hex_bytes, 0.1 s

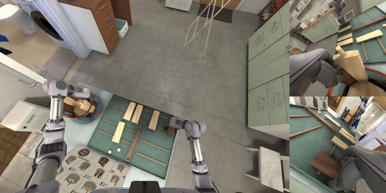R 210 832 78, 0 100 0, -94 0 35, 57, tips 15 11 124, 24 83 125, 5 83 125, -11 40 66, -27 38 59. L -395 692 246, -11 99 -1, -98 -11 -17, 9, tips 15 -35 123, 22 -59 125, 5 -59 125, -12 -43 56, -28 -40 51. Base. Head 0 69. Camera 856, 0 93 36, 100 0 0

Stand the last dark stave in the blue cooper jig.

8008008008008008006E480081E8007FE7E98008007E28028008008008008008008008057F8800800800FFF7F28418268007E780D8007DC80C800800800800800800800800800800800
